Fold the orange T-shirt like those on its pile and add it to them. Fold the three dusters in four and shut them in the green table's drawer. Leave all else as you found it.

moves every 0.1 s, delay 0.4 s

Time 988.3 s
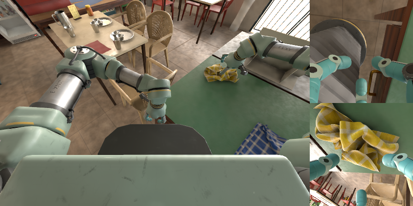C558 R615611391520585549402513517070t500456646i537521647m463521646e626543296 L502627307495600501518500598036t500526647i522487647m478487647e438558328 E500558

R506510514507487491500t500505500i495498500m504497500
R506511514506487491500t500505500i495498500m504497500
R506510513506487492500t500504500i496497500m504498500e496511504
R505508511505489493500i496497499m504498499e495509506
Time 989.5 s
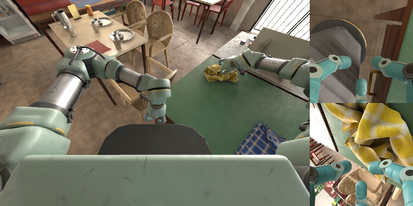C558 R621620403516571569407535486024t500477644i516509642m483510643e625551298 L502627307495600501518500598036t500526647i522487647m478487647e438557328 E500558

hold
R498498499
hold
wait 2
R497503501t500501500
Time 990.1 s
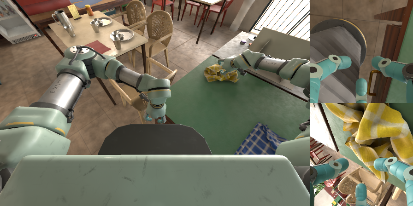C558 R621620403516571569408535486043t500470647i526515646m474515646e625552298 L502627307495600501518500598036t500526647i522487647m478487647e438558328 E500558

R495508504t500505498i494496498m506497498
R493515508t500503500i498499500m502499500
R492519511t500507498i491495497m509495497
R493521510t500501501i500500501m500500501
R495520509t500506498i491495497m508495497
R498518506t500514494i482490491m517490492
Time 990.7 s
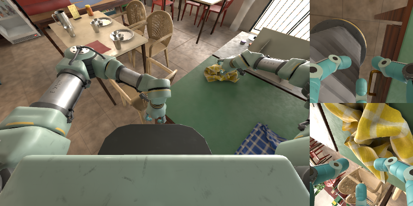C558 R620621404516571569408535486041t500471646i525514646m475514646e624552299 L502627307495600501518500598036t500526647i522487647m478487647e438558328 E500558

R500516504t500498501i503502502m498502502
R500513504i508505504
R501510504m489507505
R502505505
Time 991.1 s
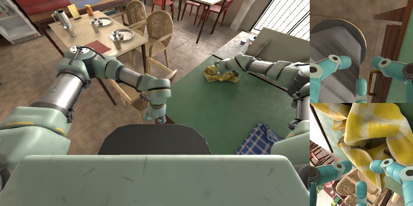C558 R618628408516571569408535486030t500476646i520511645m480511645e620557303 L502627307495600501518500598036t500526647i522487647m478487647e438557327 E500558

R502502505t500500501i501500500
R503500506t500501500
R504498507i499499500
R505498508m501499500
